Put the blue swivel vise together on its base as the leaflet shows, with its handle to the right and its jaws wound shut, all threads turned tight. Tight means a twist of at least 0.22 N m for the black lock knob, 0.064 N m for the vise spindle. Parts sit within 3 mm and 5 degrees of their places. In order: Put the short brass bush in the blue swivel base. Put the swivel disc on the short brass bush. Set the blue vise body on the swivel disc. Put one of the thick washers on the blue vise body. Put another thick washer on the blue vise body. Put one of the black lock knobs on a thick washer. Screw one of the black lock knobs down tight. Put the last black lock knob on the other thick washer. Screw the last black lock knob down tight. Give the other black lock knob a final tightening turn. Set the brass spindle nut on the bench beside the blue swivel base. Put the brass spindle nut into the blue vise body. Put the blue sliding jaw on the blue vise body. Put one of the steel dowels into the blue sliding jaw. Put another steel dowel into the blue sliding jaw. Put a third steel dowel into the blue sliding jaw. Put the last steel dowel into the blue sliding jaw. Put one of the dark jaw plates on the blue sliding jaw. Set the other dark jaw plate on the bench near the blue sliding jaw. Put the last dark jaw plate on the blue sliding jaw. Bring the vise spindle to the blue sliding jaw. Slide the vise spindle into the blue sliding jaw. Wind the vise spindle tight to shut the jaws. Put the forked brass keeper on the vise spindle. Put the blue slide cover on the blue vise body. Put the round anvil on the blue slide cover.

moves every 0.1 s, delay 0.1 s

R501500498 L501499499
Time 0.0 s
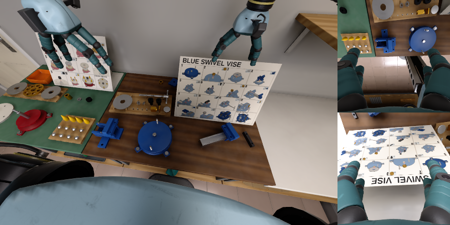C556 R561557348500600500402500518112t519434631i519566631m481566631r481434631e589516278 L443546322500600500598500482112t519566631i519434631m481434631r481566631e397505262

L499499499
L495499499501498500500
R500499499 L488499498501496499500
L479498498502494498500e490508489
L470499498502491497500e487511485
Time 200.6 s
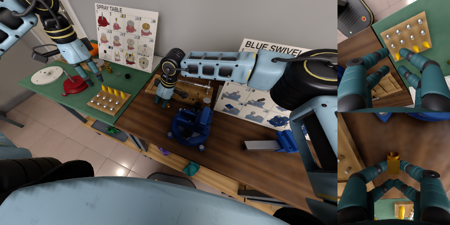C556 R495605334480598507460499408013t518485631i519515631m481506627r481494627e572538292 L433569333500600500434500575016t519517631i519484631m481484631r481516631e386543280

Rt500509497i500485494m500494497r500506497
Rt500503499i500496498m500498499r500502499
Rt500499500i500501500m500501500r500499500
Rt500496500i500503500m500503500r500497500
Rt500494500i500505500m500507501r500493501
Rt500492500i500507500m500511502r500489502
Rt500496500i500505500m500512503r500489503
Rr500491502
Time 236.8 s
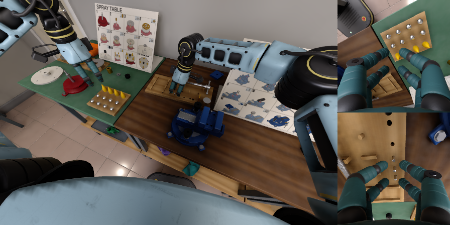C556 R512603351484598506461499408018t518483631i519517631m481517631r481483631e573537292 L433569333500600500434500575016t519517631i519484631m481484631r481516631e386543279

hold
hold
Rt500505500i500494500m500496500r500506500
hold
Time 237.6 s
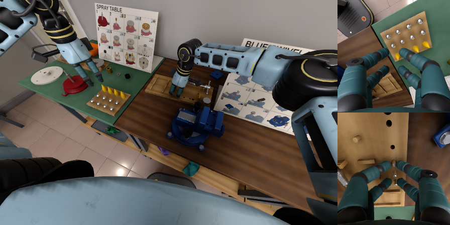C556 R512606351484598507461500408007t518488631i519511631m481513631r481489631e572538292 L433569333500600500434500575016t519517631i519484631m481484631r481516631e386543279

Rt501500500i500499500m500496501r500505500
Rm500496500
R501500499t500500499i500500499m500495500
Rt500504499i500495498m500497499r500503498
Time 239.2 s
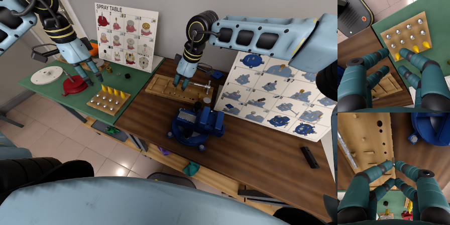C556 R516584341482598509461501408001t519491631i519508631m481507631r481496631e584524285 L433569333500600500434500575016t519517631i519484631m481484631r481516631e387543279

R520477445500500503500e541486469
R520477445500499503500
R520477445500499503500
R521477445500500503500
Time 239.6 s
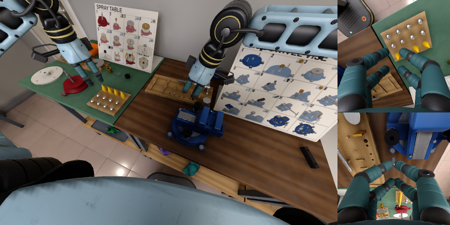C556 R523575322478597511461501408001t519491631i519508631m481507631r481496631e599519274 L433569333500600500434500575016t519517631i519484631m481484631r481516631e386543279

R520479446500500503500
R518490451
R515504459499499502500
R510515473
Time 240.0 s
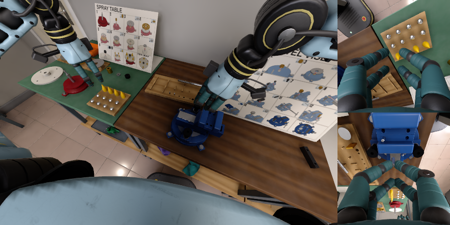C556 R530568303475596512461502408000t519491631i519508631m481507631r481496631e612518261 L433569333500600500434500575016t519517631i519484631m481484631r481516631e386543280

R505520486499500501500
R502515495
hold
hold
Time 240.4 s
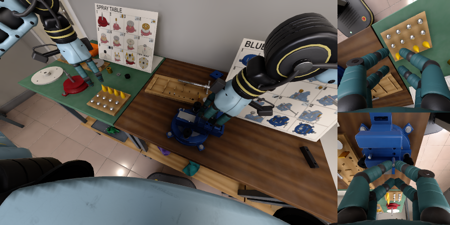C556 R532574297473596512461500408000t519491631i519508631m481507631r481496631e616521257 L433569333500600500434500575016t519517631i519484631m481484631r481516631e386543280

hold
hold
R500502499
R500503499
R500505499499500500500
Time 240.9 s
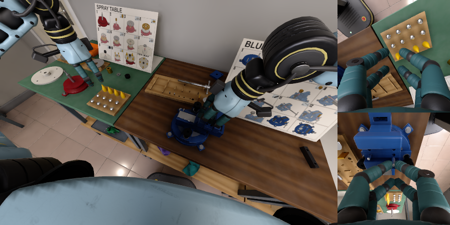C556 R532575297473596512461500408000t519491631i519508631m481507631r481496631e616522257 L433569333500600500434500575016t519517631i519484631m481484631r481516631e386543280

R500505499
R500505499499500500500
R500504499e499499501
R500503499e500499500
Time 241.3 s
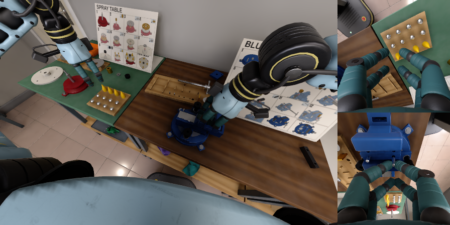C556 R532577297473596510461499408000t519491631i519508631m481507631r481496631e616522258 L433569333500600500434500575016t519517631i519484631m481484631r481516631e386543280

R500503499e499499500
R500503499
hold
R500502499499500500500
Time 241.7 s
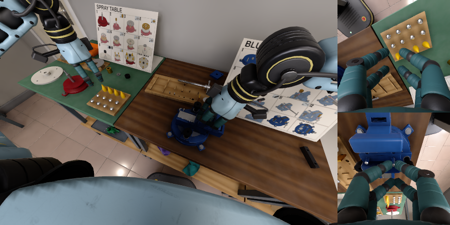C556 R532578297473596510461499408000t519491631i519508631m481507631r481496631e616522258 L433569333500600500434500575016t519517631i519484631m481484631r481516631e386543280

R500503499
hold
hold
hold
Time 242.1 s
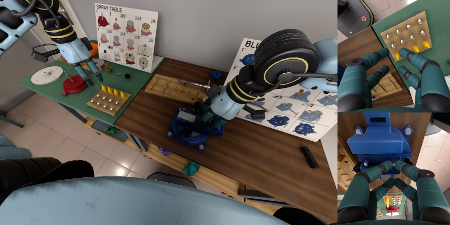C556 R532579297473596509461498408000t519491631i519508631m481507631r481496631e615522258 L433569333500600500434500575016t519517631i519484631m481484631r481516631e386543280

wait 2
Rt500504498i500492497m500494497r500507497 L510503501500504500500i500499500m500499500r500501500
Rt500501500i500501500m500499500r500499500 L520506503500508499500
Rt500498500i500502500m500502500r500498500 L535511506499514498500
Rt500496500i500504500m500504500r500496500 L547515509499518497500
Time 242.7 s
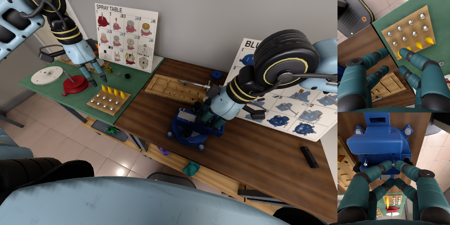C556 R532579297473596509461498408003t519490631i519509632m481508631r481495631e615522258 L438570334501600500439501579017t519517631i519484631m481483631r481516631e387543282

Rt500492500i500507500m500507500r500490500 L555518510499522496500
Rt500492500i500508499 L558519511500523496500
Rt500495500i500508499m500505500 L559519511500524495500
Rt500499500 L560519511501524495500e535499532
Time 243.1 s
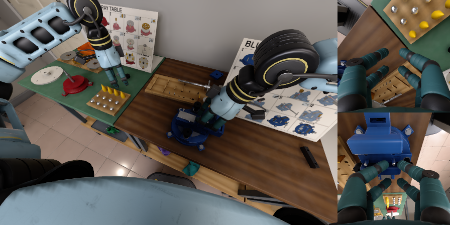C556 R532579297473596509461498408016t519483631i519515631m481514631r481486631e615522258 L457577338504600497462504593017t519517631i519483631m481483631r481517631e395542292

Ri500501500 L560519511501524495500
Ri500498501 L560519512501523495500
L560519512501524495500
R501498499i500498500 L560520512502524495500
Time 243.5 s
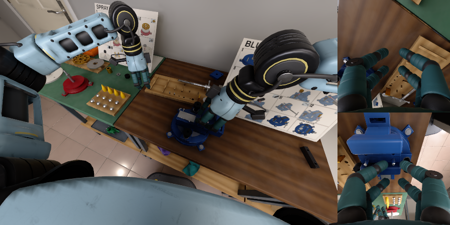C556 R532579297473596509461498408019t519483631i519517631m481516631r481484631e615522258 L479584343508600495492506599017t519517631i519483631m481483631r481517631e408543304

R502491499i500499500 L560520511503524494500
R507483499500500499500t500501500 L559520511503523494500
R523483500499500497500 L557518511503522494500
R542488501498500495500 L552518510502520495500
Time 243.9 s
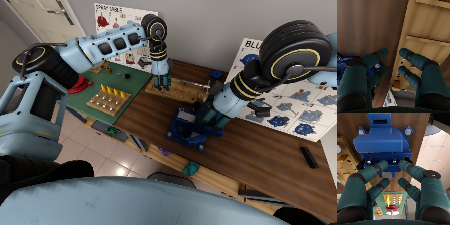C556 R534575297474596509461498408017t519483631i519516631m481516631r481484631e616521257 L500592347513599493522504598017t519517631i519483631m481483631r481517631e425546312

R556493503498500494500 L539518507502515496500
R561495503498500493500 L524518504502509497500
R562496502498500493500e516515471 L510512502502504498500
R562496502497500492500
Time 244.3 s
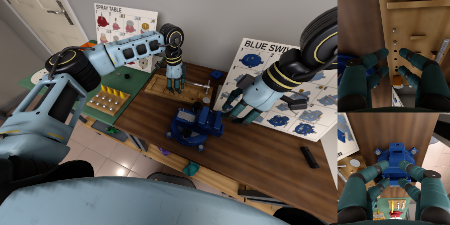C556 R553572298480598507461499408016t519484631i519516631m481516631r481484631e622526248 L513598350516598492539501592017t519517631i519483631m481483631r481517631e438549315

R562496503497500492500
R563496503497500492500
R564496503498500492500
R563496503498500492500 L499499499
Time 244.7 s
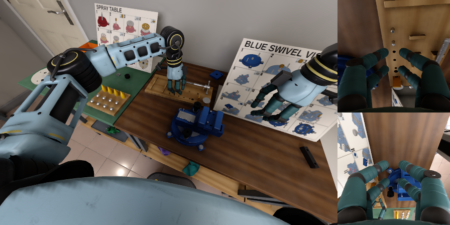C556 R576571300488599504461499408016t519484631i519516631m481516631r481484631e627532238 L514599350516598493539500592017t519517631i519483631m481483631r481517631e439550315

R561496502497500492500
R556496502497500492500
R545496502498500493500
R533497501499500495500
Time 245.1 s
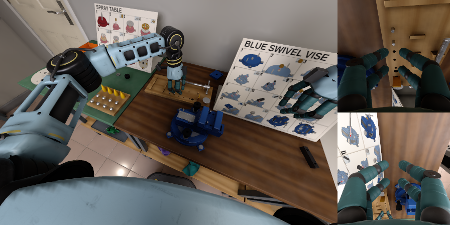C556 R598570301496600501461499408016t519484631i519516631m481516631r481484631e629537233 L514599350516598493539500592017t519517631i519483631m481483631r481517631e438550315

R518498500
hold
hold
R499500500500500499500
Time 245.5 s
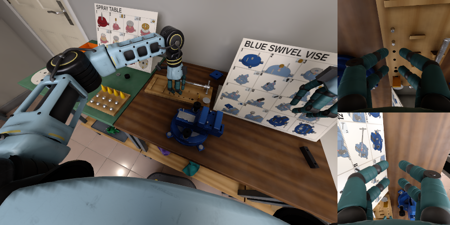C556 R605569301499600500461500408016t519484631i519516631m481516631r481484631e629538232 L514599350516598493539500592017t519517631i519483631m481483631r481517631e438550315

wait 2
R499499499
R498499499 L498500499
R497498499 L497500499
hold
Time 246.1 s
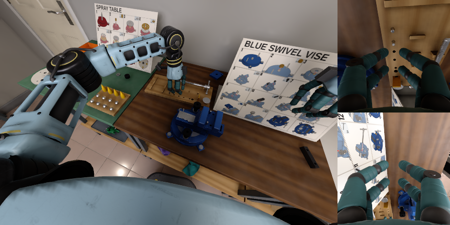C556 R605569301500600500461500408016t519484631i519516631m481516631r481484631e629538232 L513599350516598493539500592017t519517631i519483631m481483631r481517631e438550315

hold
hold
hold
L499506499
L499513499
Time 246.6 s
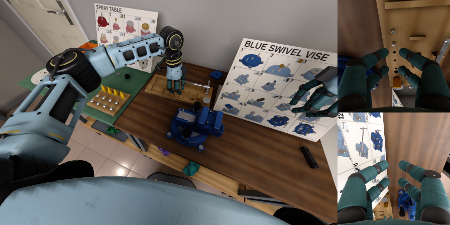C556 R605569301500600500461500408016t519484631i519516631m481516631r481484631e629538232 L513599350516598493539500592017t519517631i519483631m481483631r481517631e438550315

L499517499
L498517499
L498511499
L499505500
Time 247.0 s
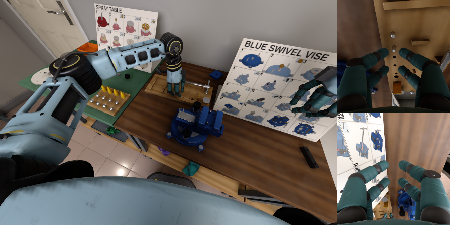C556 R605569301500600500461500408016t519484631i519516631m481516631r481484631e629538232 L513605350516598493539500592017t519517631i519483631m481483631r481517631e438553315

hold
L499500499t500495500i500504500m500504500r500495500
hold
Lt500495500i500504500m500504500
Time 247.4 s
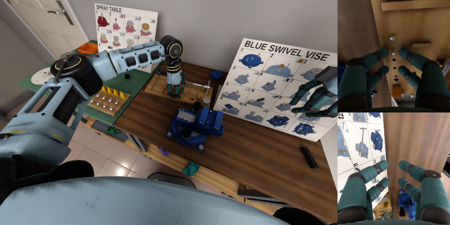C556 R605569301500600500461500408016t519484631i519516631m481516631r481484631e629538232 L513606350516598493539500592016t519516631i519484631m481484631r481516631e438553315

Lt500495500i500504500m500504500r500495500
Lt500495500i500504500m500504500r500495500
Lt500495500i500504500m500504500r500495500
Li500502500m500504500r500495500
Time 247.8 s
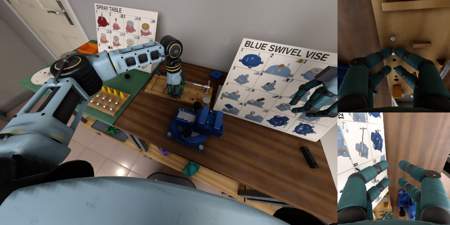C556 R605569301500600500461500408016t519484631i519516631m481516631r481484631e629538232 L513606350516598493539500592004t519509631i519489631m481488631r481510631e438553315

Lt500500499i500499500m500504500r500495500
Lt500501499m500504500
Lt500498499i500502499m500501499r500499499
Lt500494498i500508497m500505497r500495497
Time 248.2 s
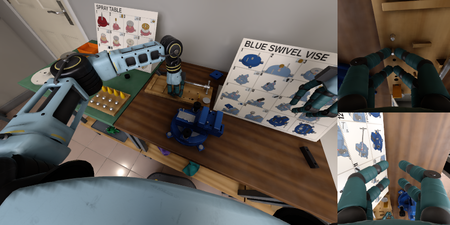C556 R605569301500600500461500408016t519484631i519516631m481516631r481484631e629538232 L513606350516598493539500592005t519509631i519488631m481492631r481506631e438553315

Lt500491497i500512495m500510495r500490495
L499498499t500491496i500515494m500512494r500487494
L499489499r500488494
L500479497
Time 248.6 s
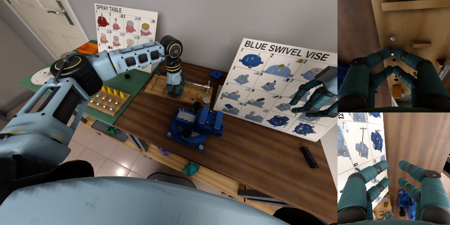C556 R605569301500600500461500408016t519484631i519516631m481516631r481484631e629538232 L513606350516598493539500592001t519507631i519489631m481493630r481505630e438553315

L507469487i500513494
L516464475499500499500t500494498i500509496m500507497r500493496
L524463464499501498500t500496499i500506498m500504499r500496498
L528464457499501497500i500507497m500505498r500495497
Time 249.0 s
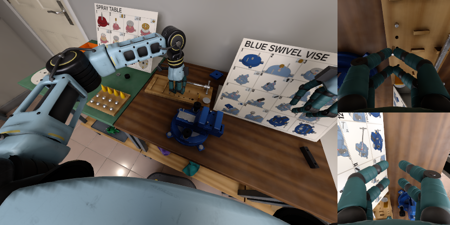C556 R605569301500600500461500408016t519484631i519516631m481516631r481484631e629538232 L516596346517598493539500592001t519507631i519490631m481493630r481504630e439549315

L530465454498500497500t500494498i500509497m500507497r500493497
L530467453498500497500t500493497i500510496m500509496r500491496
L530467453498500496500t500492496i500512495m500510495r500490495
L530467453498500496500i500513494m500511495r500489495
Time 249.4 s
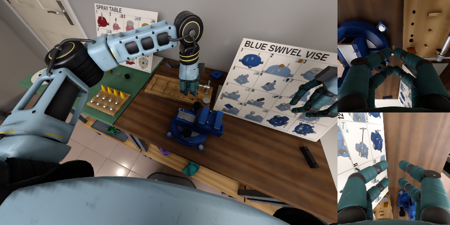C556 R605569301500600500461500408016t519484631i519516631m481516631r481484631e629538233 L527584331520598492539500592001t519507631i519489631m481493630r481505630e443544315

L530466453498500496500t500492496i500514494
L530469454498500497500m500511495
L528479456498500497500
L525492461
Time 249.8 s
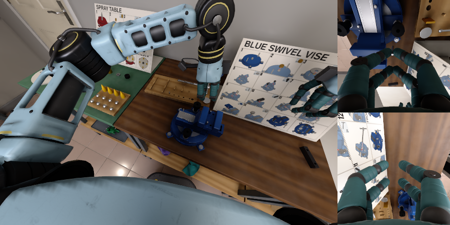C556 R605569301500600500461500408016t519484631i519516631m481516631r481484631e629538233 L539572314524597490539500592000t519506631i519489631m481493630r481505630e451538314

L516507474499500498500
L507516487t500493497i500513495m500510496r500490495
L500514496t500496498i500509496m500506497r500494497
Lt500497499i500507497m500504498r500496498
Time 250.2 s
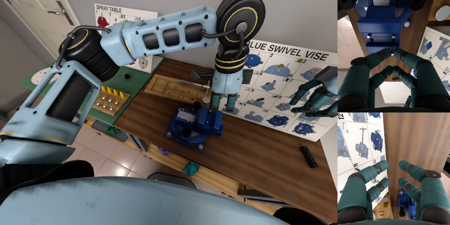C556 R604569302500600500461500408016t519484631i519516631m481516631r481484631e628538233 L546572304526596489539500592000t519506631i519490631m481493630r481505630e457538314

hold
L499500499
hold
L499500500
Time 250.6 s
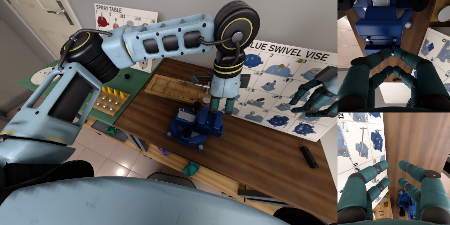C556 R604569301500600500461500408016t519484631i519516631m481516631r481484631e629538233 L546574304526596489539500592001t519507631i519490631m481492630r481505630e457539314

L499501500499500499500
L498503501498500499500
L498504501498500499500
L498505501498500499500
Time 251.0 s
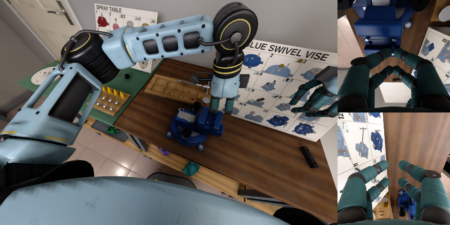C556 R604569301500600500461500408016t519484631i519516631m481516631r481484631e629538233 L546575304527596488539501592001t519507631i519490631m481492630r481505630e456539314

L499505500498501498500i500506498
L499505500498501498500
L499504500
hold
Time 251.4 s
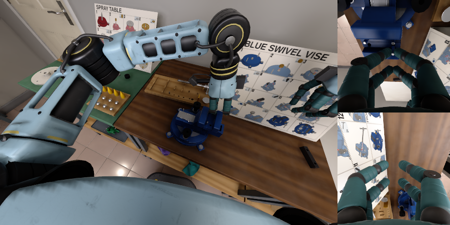C556 R604569301500600500461500408016t519484631i519516631m481516631r481484631e629538233 L546577304528595485540503592001t519507631i519489631m481492630r481505630e455541314

L499502499
L499502499
L499503499
L499503499500500501500
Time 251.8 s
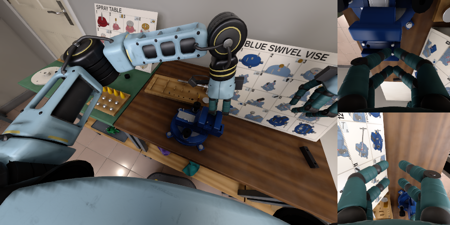C556 R604569301500600500461500408016t519484631i519516631m481516631r481484631e629538233 L546578304528595485540503592001t519507631i519489631m481492630r481505630e455542314

hold
hold
hold
Li500505498m500503499r500497499
